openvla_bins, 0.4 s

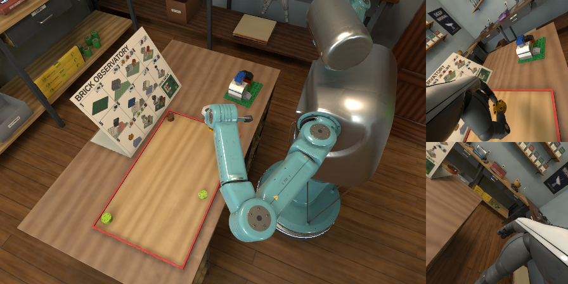R 283 -575 1202, -1 55 83, -82 -48 31, 96, tips 15 -12 123, 21 106 124, 4 106 125. L -3 -47 938, -1 55 83, 40 77 -50, 15, tips 17 -26 107, 17 -67 108, 6 -45 63. Base. Camera 888, 1 -55 -83

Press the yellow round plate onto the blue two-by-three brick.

128 128 128 128 128 128 255 128 128 128 128 128 128 128 128 128 145 67 167 129 99 84 0 128 128 128 128 128 128 128 128 128 128 128 128
